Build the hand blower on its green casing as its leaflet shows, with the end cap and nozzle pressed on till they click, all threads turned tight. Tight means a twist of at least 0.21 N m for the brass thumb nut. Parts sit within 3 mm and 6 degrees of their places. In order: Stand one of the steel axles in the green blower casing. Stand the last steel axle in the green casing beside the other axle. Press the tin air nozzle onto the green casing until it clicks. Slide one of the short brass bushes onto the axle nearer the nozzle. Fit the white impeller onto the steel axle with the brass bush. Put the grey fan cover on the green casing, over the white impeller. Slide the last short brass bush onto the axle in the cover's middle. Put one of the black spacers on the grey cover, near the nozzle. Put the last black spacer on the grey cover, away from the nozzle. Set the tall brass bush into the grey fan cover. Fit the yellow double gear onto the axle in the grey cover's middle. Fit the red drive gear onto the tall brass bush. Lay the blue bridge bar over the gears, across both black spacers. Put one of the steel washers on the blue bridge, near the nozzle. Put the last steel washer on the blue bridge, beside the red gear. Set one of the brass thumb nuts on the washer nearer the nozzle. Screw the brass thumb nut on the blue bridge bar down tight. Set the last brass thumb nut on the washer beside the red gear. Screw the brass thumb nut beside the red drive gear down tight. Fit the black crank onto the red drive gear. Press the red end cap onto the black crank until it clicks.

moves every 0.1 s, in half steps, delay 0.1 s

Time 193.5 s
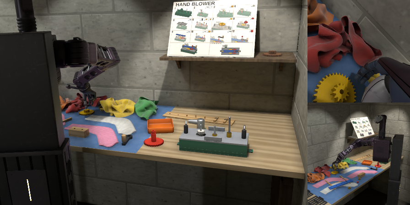C517 R401639679500600500522500598046t513510604i520568605m505569606r492534556l482533550e445564620

R477518498
R479522499
R488522498
R494520498
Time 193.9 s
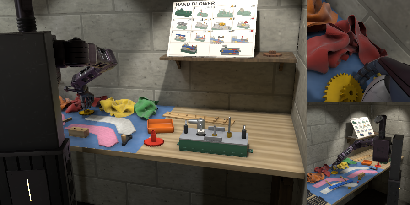C517 R398643679500600500522500598046t513510604i520568605m505569606r492534556l482533550e441566621

R498512499
R497506497
hold
hold
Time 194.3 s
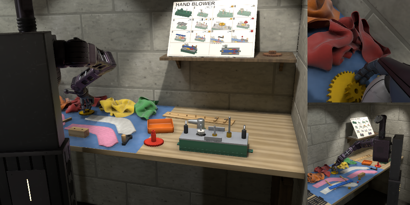C517 R398646679500600500522500598046t513510604i520568605m505569606r492534556l482533550e440569620

Rt500506501i500495500m500495500
hold
Rt500505500i500495500m500494500
Rt500505500i500495500m500494500
Rt500504500i500494500m500494500
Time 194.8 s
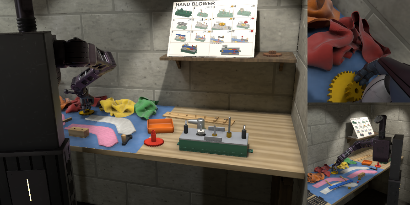C517 R398646679500600500522500598036t513515605i520564606m505564606r492534556l482533550e440569620

Rt500504500i500494500m500494500
Rt500500499i500494500m500499500
Ri500494500
Ri500494500
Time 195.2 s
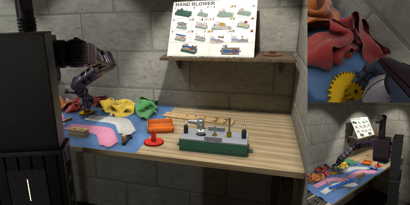C517 R398646679500600500522500598029t513517605i520557606m505560606r492534556l482533550e440569620

Rt500501500i500498499m500498499
Rt501510499i499496498m500495498r500500499l500500499
Rt501519496i499493497m500491497r500500497l500500498
Rt502523494i498490497m500490497
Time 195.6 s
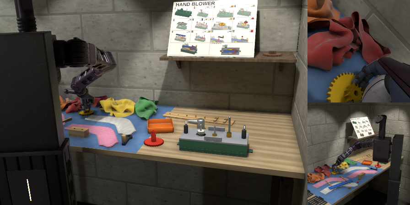C517 R398646679500600500522500598027t513516604i520555605m505558605r492534555l482533550e440569620

Rt501518496i499491498m500492498l501500498
Rt501513497i499493498m500493498r500500498l501501498
Rr500500498
Rr500500498l500500498
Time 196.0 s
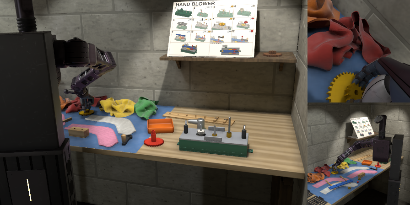C517 R398646679500600500522500598024t513519604i520554605m506558605r492534552l482533547e440569620

Rr500500498l500500498
hold
Rr500500498l500500498
hold
R499496497
R505486493500502500500t502514497r499501499l500501499
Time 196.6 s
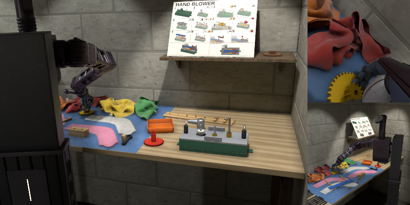C517 R398646679500600500522500598025t513519604i520554605m506558605r492533549l482534544e440569620

R511476487500504500500
R525474473500506500500e534474500
R536478458t501515496m499492497r500501499
R553480442499504497500t501517496i499492498m499491497
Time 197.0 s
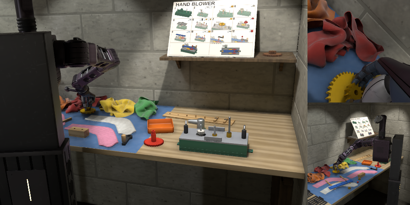C517 R400642677500600500525500597025t513519604i520554605m506558605r491534548l482535543e445565620

R563480431t502519494i498491497m499491496r500501499
R569482425500502500500t502520494i498490497m500490496r500501499
R573482426500502500500
R575482427498504499500r500501500e581476453
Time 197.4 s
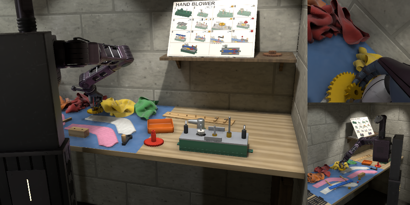C517 R414638663500600501527499596024t513519604i520554605m505557605r492535547l482535543e462561614

R575480427498506499500
R578480426498506499500
R578480426498506499500
R579480428498508499500
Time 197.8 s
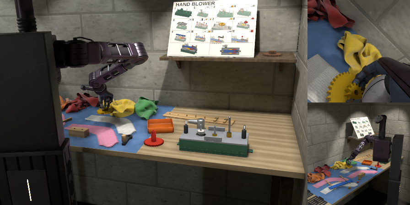C517 R430634647500600500530500595024t513519604i520554605m505557605r492536547l482535543e479557602

R578480432500510500500
R578478432500512500500e561478407
R578476432498512499500
R579478433498512499500t500519494
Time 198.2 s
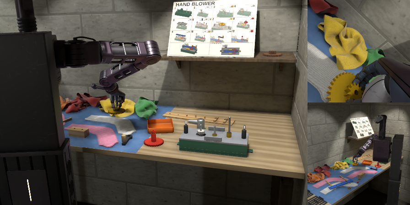C517 R450629630499600500538500593024t513519604i520554605m505557605r492536547l482535543e493554583

R581478435501514498500
R578478437501516498500
R580476437498518499500
R580476437498520499500
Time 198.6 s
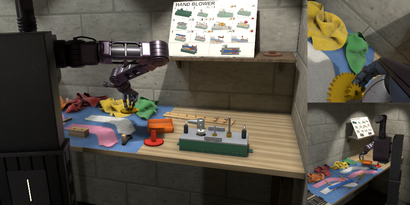C517 R468624616500600500548500588024t512519604i520554605m505557605r492536547l482535543e502551557

R582478438500522500500e492496374
R581478440500522500500e481502381
R583478441501524498500
R583480441500526500500
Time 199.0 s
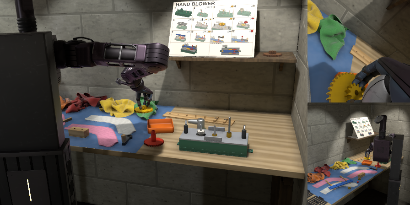C517 R486619602500600500562500579024t512519604i520554605m505557605r492536547l482535543e501551530

R582480442498528499500
R584480443499528497500
R585482441499530497500
R582484442500530500500e474492454
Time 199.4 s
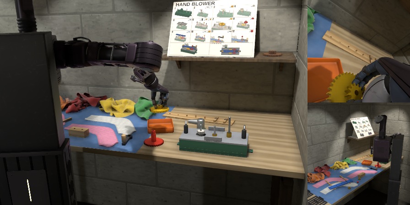C517 R505615589500600500577500564024t512519604i520554605m505557605r492536547l482535543e494547512

R584486443500532500500
R586488444500534500500
R584492443498534499500
R587494442499534497500
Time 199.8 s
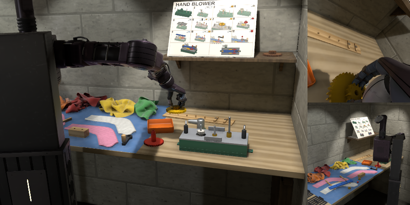C517 R524612576499600500590501544024t512519604i520554605m505557605r492536547l482535543e489545504

R585498441499534497500t502518496i499492498m500491497
R585504441501536498500t503520495e499508497
R582508442501534498500e503514503
R580516444498532499500i499491497m499490496e509514512
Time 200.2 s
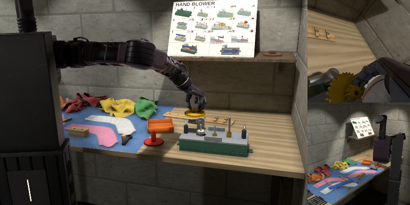C517 R543613563500600501598500519024t513519604i520554605m506557605r492536547l482535543e488544502

R575522446498528499500t501519494
R558524457499520497500
R535522472499510497500
R517512487
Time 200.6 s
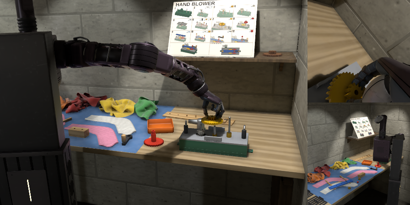C517 R558617552500600500600500501024t513519604i520554605m505557605r492536547l482535543e490547505

hold
R497500503t501516496i499493498m500492497
Rt501513497i499494498m500493498
R497500503500502500500
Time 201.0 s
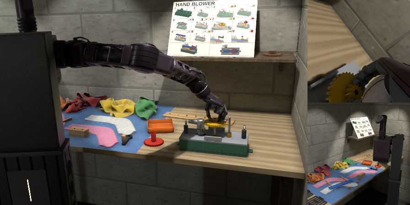C517 R559619551500600500600500501024t513519604i520554605m505557605r492536547l482535543e491548506

R495504507501508498500
R495508509501512496500
R498510506
R502510501
